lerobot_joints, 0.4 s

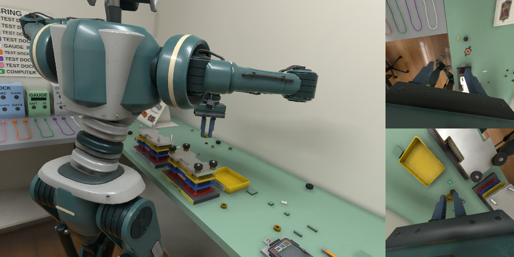R joints 89 57 -96 132 -95 85 -136, 332 -194 979, 0 0 -100, -51 86 1, 18. L joints 124 66 -109 112 107 -96 -96, 400 308 1127, 1 1 -100, 64 -77 0, 72. Torso joints 444. Base. Camera -527 -470 1269, 89 35 -29, 39 -91 11
{"right_j1.pos": 89.2, "right_j2.pos": 56.9, "right_j3.pos": -96.1, "right_j4.pos": 131.7, "right_j5.pos": -94.6, "right_j6.pos": 85.0, "right_j7.pos": -135.8, "right_grip.pos": 16, "left_j1.pos": 124.4, "left_j2.pos": 65.5, "left_j3.pos": -109.2, "left_j4.pos": 111.7, "left_j5.pos": 106.9, "left_j6.pos": -96.5, "left_j7.pos": -95.7, "left_grip.pos": 66, "t1.pos": 443.5, "forward.pos": 0.0, "left.pos": 0.0, "turn_left.pos": 0.0}

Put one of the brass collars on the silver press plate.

{"right_j1.pos": 88.7, "right_j2.pos": 30.6, "right_j3.pos": -93.3, "right_j4.pos": 121.8, "right_j5.pos": -93.3, "right_j6.pos": 86.9, "right_j7.pos": -131.1, "right_grip.pos": 0, "left_j1.pos": 124.5, "left_j2.pos": 65.5, "left_j3.pos": -109.2, "left_j4.pos": 111.8, "left_j5.pos": 106.9, "left_j6.pos": -96.4, "left_j7.pos": -95.7, "left_grip.pos": 66, "t1.pos": 443.7, "forward.pos": 0.0, "left.pos": -0.1, "turn_left.pos": 0.0}
